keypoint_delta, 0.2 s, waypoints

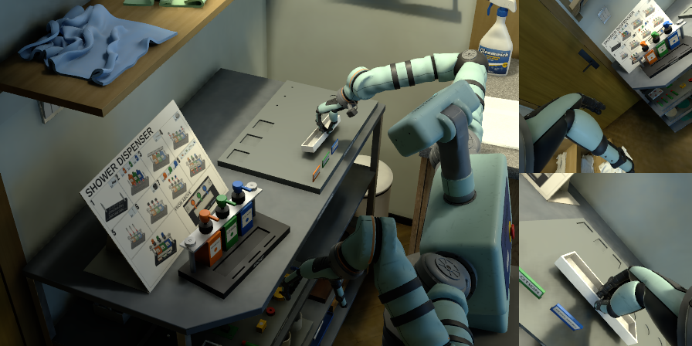R 168 1263 1824, 0 100 0, -90 0 44, 0, tips 13 34 104, 20 45 105, 5 44 105. L 80 1014 937, 0 100 0, 96 0 -29, 81, tips 13 10 103, 18 -89 104, 3 -90 105. Base. Camera 1329, -1 61 79, 100 2 0

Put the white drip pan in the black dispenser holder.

R491485468501500499501500499t505534481i496485492m498483490 L500500500500500500500500500 B500500500
